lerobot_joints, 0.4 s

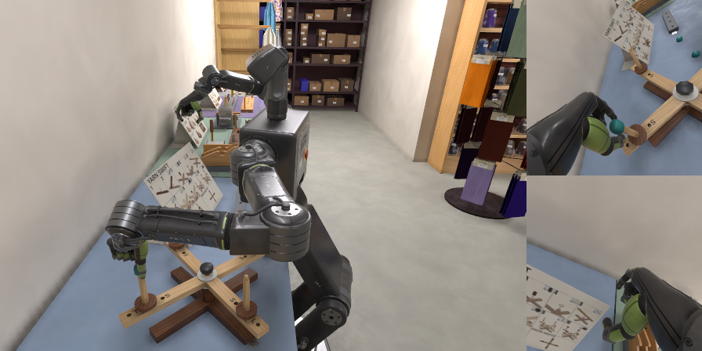R joints 115 65 -90 117 -99 82 -128, 461 -263 375, 1 1 -100, 100 0 1, 39, tips 15 10 115, 15 84 115, 6 43 74, -10 41 66, -21 39 60. L joints 88 123 -87 116 122 -68 -58, 236 467 232, 0 -1 -100, -71 71 -1, 17, tips 15 -24 124, 15 -68 125, 7 -44 68, -10 -41 60, -22 -40 53. Torso joints 461. Base. Camera -213 1007 772, 24 -88 -42, -96 -27 1
{"right_j1.pos": 115.2, "right_j2.pos": 65.1, "right_j3.pos": -89.5, "right_j4.pos": 116.8, "right_j5.pos": -99.0, "right_j6.pos": 82.4, "right_j7.pos": -127.7, "right_grip.pos": 40, "right_thumb_x.pos": 15.0, "right_thumb_y.pos": 9.7, "right_thumb_z.pos": 115.2, "right_index_x.pos": 14.8, "right_index_y.pos": 83.7, "right_index_z.pos": 115.5, "right_middle_x.pos": 6.1, "right_middle_y.pos": 43.5, "right_middle_z.pos": 74.5, "right_ring_x.pos": -9.6, "right_ring_y.pos": 40.7, "right_ring_z.pos": 65.8, "right_little_x.pos": -21.4, "right_little_y.pos": 38.7, "right_little_z.pos": 59.7, "left_j1.pos": 88.0, "left_j2.pos": 123.1, "left_j3.pos": -87.4, "left_j4.pos": 115.9, "left_j5.pos": 122.4, "left_j6.pos": -68.5, "left_j7.pos": -57.9, "left_grip.pos": 18, "left_thumb_x.pos": 15.5, "left_thumb_y.pos": -24.1, "left_thumb_z.pos": 124.4, "left_index_x.pos": 15.1, "left_index_y.pos": -68.3, "left_index_z.pos": 124.9, "left_middle_x.pos": 6.8, "left_middle_y.pos": -44.2, "left_middle_z.pos": 67.5, "left_ring_x.pos": -10.0, "left_ring_y.pos": -41.0, "left_ring_z.pos": 59.6, "left_little_x.pos": -22.0, "left_little_y.pos": -39.8, "left_little_z.pos": 53.5, "t1.pos": 460.8, "forward.pos": 0.0, "left.pos": 0.0, "turn_left.pos": 0.0}

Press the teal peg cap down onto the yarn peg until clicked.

{"right_j1.pos": 115.2, "right_j2.pos": 65.1, "right_j3.pos": -89.5, "right_j4.pos": 116.7, "right_j5.pos": -99.0, "right_j6.pos": 82.4, "right_j7.pos": -127.7, "right_grip.pos": 41, "right_thumb_x.pos": 15.2, "right_thumb_y.pos": 10.6, "right_thumb_z.pos": 114.3, "right_index_x.pos": 14.8, "right_index_y.pos": 83.5, "right_index_z.pos": 115.5, "right_middle_x.pos": 6.1, "right_middle_y.pos": 43.5, "right_middle_z.pos": 74.6, "right_ring_x.pos": -9.6, "right_ring_y.pos": 40.7, "right_ring_z.pos": 65.8, "right_little_x.pos": -21.2, "right_little_y.pos": 38.6, "right_little_z.pos": 59.8, "left_j1.pos": 89.5, "left_j2.pos": 122.8, "left_j3.pos": -84.3, "left_j4.pos": 115.8, "left_j5.pos": 122.8, "left_j6.pos": -72.1, "left_j7.pos": -55.4, "left_grip.pos": 18, "left_thumb_x.pos": 14.8, "left_thumb_y.pos": -24.3, "left_thumb_z.pos": 124.4, "left_index_x.pos": 15.0, "left_index_y.pos": -68.3, "left_index_z.pos": 124.9, "left_middle_x.pos": 6.1, "left_middle_y.pos": -44.7, "left_middle_z.pos": 71.7, "left_ring_x.pos": -10.0, "left_ring_y.pos": -39.1, "left_ring_z.pos": 64.1, "left_little_x.pos": -21.2, "left_little_y.pos": -39.0, "left_little_z.pos": 59.3, "t1.pos": 460.6, "forward.pos": -0.1, "left.pos": -0.2, "turn_left.pos": 0.0}
